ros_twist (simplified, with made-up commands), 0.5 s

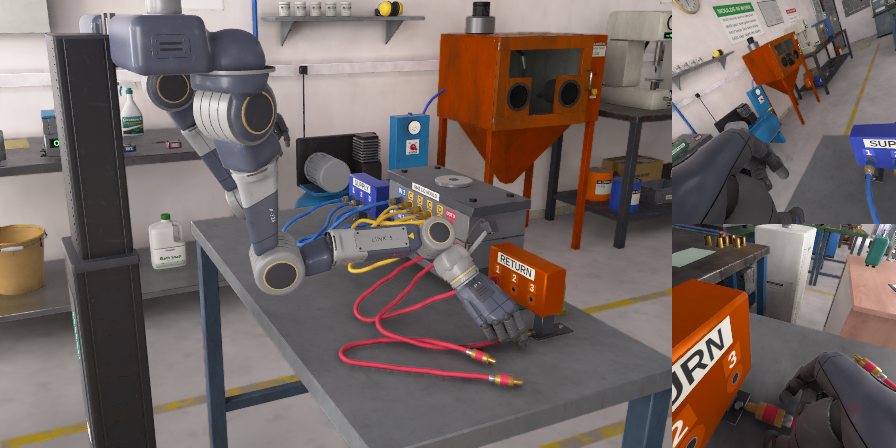R 559 -360 865, 49 -4 -87, -7 -100 0, 19, tips 15 23 124, 15 71 126, 6 43 74, -10 40 66, -21 40 59. L 447 472 1087, 42 1 -91, -72 -61 -34, 19, tips 15 -23 124, 15 -71 126, 7 -44 74, -10 -41 66, -22 -39 59. Base. Camera -255 -1199 1445, 44 84 -31, 89 -46 0

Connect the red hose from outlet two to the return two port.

right_twist: {linear: {x: 0.000, y: 0.000, z: 0.000}, angular: {x: 0.00, y: 0.00, z: 0.00}}
right_gripper: {position: 0.009}
right_thumb: {thumb_x: 0.000, thumb_y: 0.014, thumb_z: 0.000}
right_index: {index_x: 0.001, index_y: -0.017, index_z: 0.001}
right_middle: {middle_x: 0.000, middle_y: 0.000, middle_z: 0.000}
right_ring: {ring_x: 0.000, ring_y: 0.000, ring_z: 0.000}
right_little: {little_x: 0.000, little_y: 0.000, little_z: 0.000}
left_twist: {linear: {x: 0.000, y: 0.000, z: 0.000}, angular: {x: 0.00, y: 0.00, z: 0.00}}
left_gripper: {position: 0.020}
left_thumb: {thumb_x: 0.000, thumb_y: 0.000, thumb_z: 0.000}
left_index: {index_x: 0.000, index_y: 0.000, index_z: 0.000}
left_middle: {middle_x: 0.000, middle_y: 0.000, middle_z: 0.000}
left_ring: {ring_x: 0.000, ring_y: 0.000, ring_z: 0.000}
left_little: {little_x: 0.000, little_y: 0.000, little_z: 0.000}
cmd_vel: {linear: {x: 0.000, y: 0.000}, angular: {z: 0.000}}
